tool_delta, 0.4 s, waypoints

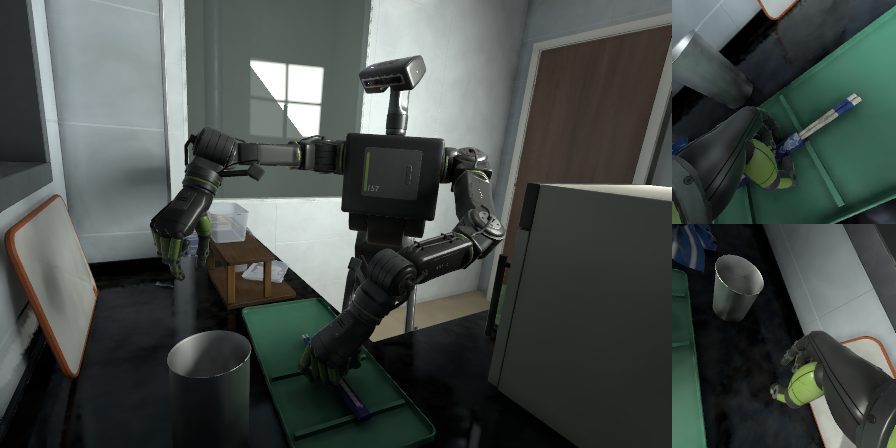R -245 229 565, 0 99 15, -34 15 -93, 20, tips 15 22 124, 16 71 125, 6 44 74, -10 40 66, -21 39 60. L 22 404 523, 8 99 12, 91 -13 39, 19, tips 17 -23 107, 17 -70 107, 6 -43 73, -9 -39 65, -21 -38 58. Base. Camera 1214, 2 23 97, 100 -7 0

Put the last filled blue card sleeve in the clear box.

R500500500500500500501t500500500i500500500m500500500r500501499l500500500 L515513469501498492500t500500500i500500500m500500501r499499501l500499501 B500500500
